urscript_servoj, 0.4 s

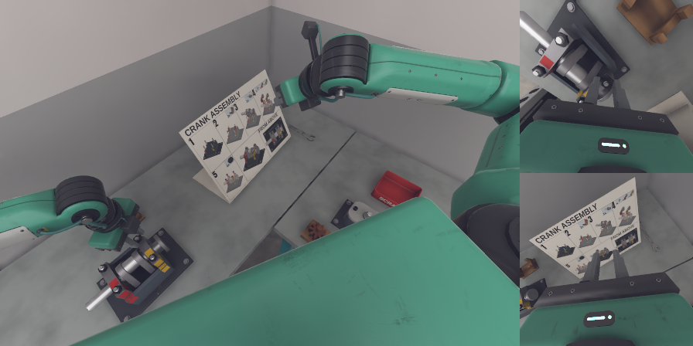R joints 84 69 -75 137 -123 76 62, 535 -261 356, 69 11 -71, 16 -99 0, 25. L joints 82 52 -103 128 -107 78 143, 422 205 126, 0 0 -100, 90 -44 0, 25. Torso joints 782. Base. Head -22 54. Camera 123 -28 683, 54 -22 -81, -37 -93 0
servoj([1.4711, 1.1977, -1.3064, 2.3894, -2.1461, 1.3192, 1.0745]) # right
rq_move(197) # right
servoj([1.4231, 0.9131, -1.8013, 2.2410, -1.8681, 1.3565, 2.4897]) # left
rq_move(197) # left
set_torso([0.782])
set_base([0.000, 0.000, 0.0000])
set_head([-0.3841, 0.9423])

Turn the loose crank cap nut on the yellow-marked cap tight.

servoj([1.4709, 1.1971, -1.3066, 2.3881, -2.1462, 1.3189, 1.0738]) # right
servoj([1.4251, 0.9117, -1.8054, 2.2380, -1.8660, 1.3543, 2.4320]) # left
rq_move(255) # left
set_base([0.000, 0.000, 0.0001])
set_head([-0.3852, 0.9415])
